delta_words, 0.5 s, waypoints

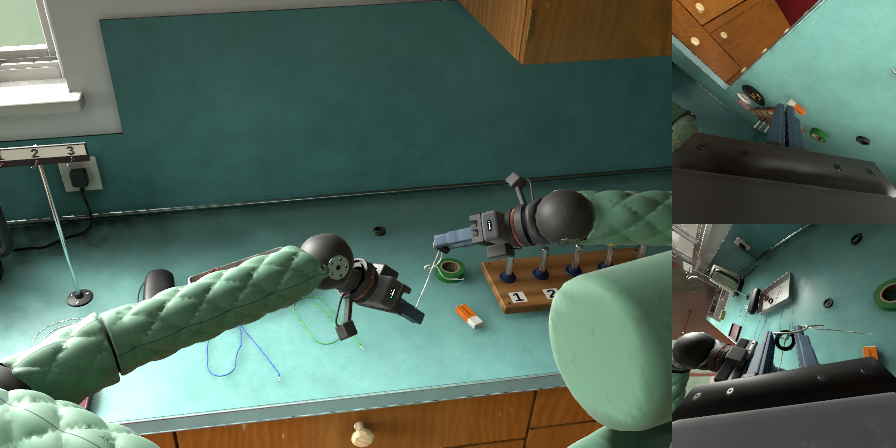R 182 693 967, -80 47 37, 59 56 58, 28. L 121 782 875, 71 69 15, -56 43 71, 2. Camera 889, -1 56 83, 100 2 0

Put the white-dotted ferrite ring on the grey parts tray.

R left 3 up 4 away 1 tipright 1 close 27 L left 3 up 3 tipaway 0 open 20
